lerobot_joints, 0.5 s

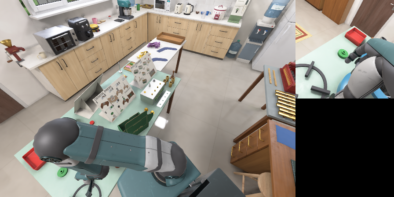R joints -57 51 133 -46 24, 274 379 234, -14 24 -96, 79 61 4, 57, tips 16 -2 124, 15 95 125, 6 43 74. Torso joints 894. Base. Camera 5 130 1063, 55 -36 -76, -55 -84 0
{"j1.pos": -56.9, "j2.pos": 51.1, "j3.pos": 133.5, "j4.pos": -46.5, "j5.pos": 24.4, "grip.pos": 59, "thumb_x.pos": 15.5, "thumb_y.pos": -2.2, "thumb_z.pos": 124.5, "index_x.pos": 14.9, "index_y.pos": 95.4, "index_z.pos": 125.3, "middle_x.pos": 6.5, "middle_y.pos": 43.5, "middle_z.pos": 74.2, "t1.pos": 894.0, "forward.pos": 0.0, "left.pos": 0.0, "turn_left.pos": 0.0}

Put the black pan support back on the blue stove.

{"j1.pos": -63.5, "j2.pos": 70.5, "j3.pos": 122.3, "j4.pos": -55.1, "j5.pos": 22.8, "grip.pos": 60, "thumb_x.pos": 15.3, "thumb_y.pos": -2.2, "thumb_z.pos": 124.4, "index_x.pos": 14.9, "index_y.pos": 95.6, "index_z.pos": 125.3, "middle_x.pos": 5.7, "middle_y.pos": 43.3, "middle_z.pos": 73.9, "t1.pos": 894.1, "forward.pos": 0.1, "left.pos": 0.0, "turn_left.pos": 0.0}
